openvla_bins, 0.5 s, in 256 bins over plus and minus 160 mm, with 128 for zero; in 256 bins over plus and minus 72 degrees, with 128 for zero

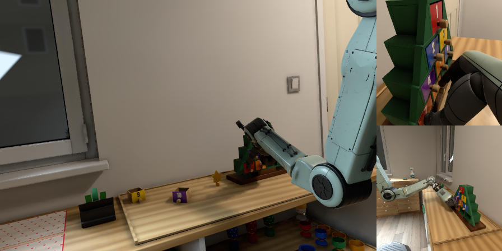R 292 160 1113, -20 75 63, 89 -13 44, 41, tips 20 15 149, 19 97 150, 8 52 89, -13 49 79. Base. Camera 391, -10 -99 -10

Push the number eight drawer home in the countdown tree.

128 127 128 128 128 128 92 128 128 128 128 128 128 128 128 128 128 128 128 128 128 128
